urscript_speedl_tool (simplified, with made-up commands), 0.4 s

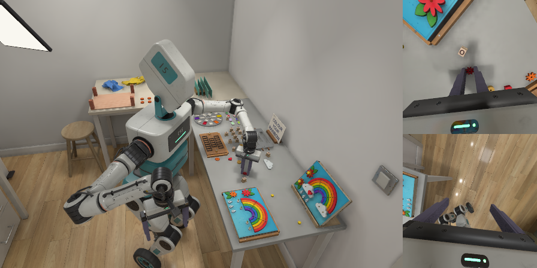R -108 832 545, 0 100 0, -91 0 -40, 128. L 274 1050 1063, 0 100 1, -92 0 40, 24. Base. Camera 1064, 1 59 81, 100 -2 0

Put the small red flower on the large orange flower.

right: speedl(in_tool([0.000, 0.000, 0.000, 0.00, 0.00, 0.00]), a=5)
right: rq_move(0)
left: speedl(in_tool([0.024, 0.001, -0.088, -0.01, 0.01, -0.02]), a=5)
left: rq_move(254)
set_base([0.000, 0.000, 0.000])
